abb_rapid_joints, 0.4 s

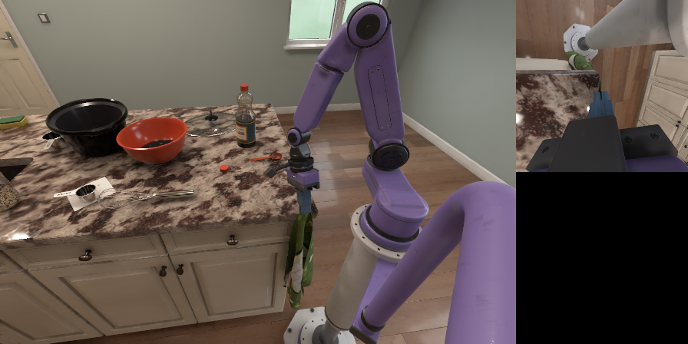R joints 57 -81 20 144 34 34 113, 207 24 18, -32 19 -93, -81 46 38, 2. Camera 33 472 524, 48 -62 -62, -79 -61 0
MoveAbsJ [56.7,-81.5,20.3,144.0,34.3,33.5,112.7], vmax, fine, tool0;
g_MoveTo 2.0;

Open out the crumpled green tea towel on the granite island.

MoveAbsJ [56.5,-73.9,23.3,137.0,26.7,37.9,113.3], vmax, fine, tool0;
g_MoveTo 4.6;
